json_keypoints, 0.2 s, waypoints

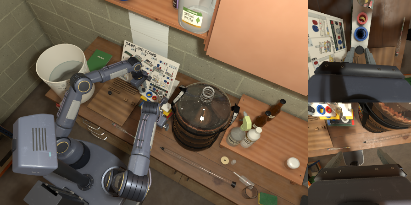R 392 -215 362, 17 -1 -98, -6 -100 0, 109. L 613 19 186, -3 -21 -98, -99 14 0, 33. Base. Camera 8 -456 1448, 39 25 -89, 51 -86 -2
{"right": {"points": [371.2, -213.5, 480.0, 395.6, -150.5, 361.7, 388.5, -279.5, 362.0]}, "left": {"points": [617.0, 44.1, 303.1, 587.2, 22.9, 185.8, 639.3, 15.6, 185.7]}, "base": [0.0, 0.0, 0.000]}

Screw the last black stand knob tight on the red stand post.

{"right": {"points": [371.0, -213.5, 480.1, 395.4, -150.5, 361.8, 388.3, -279.5, 362.1]}, "left": {"points": [617.3, 51.2, 314.9, 581.7, 32.7, 197.6, 643.0, 26.4, 196.2]}, "base": [-0.1, -0.1, 0.000]}
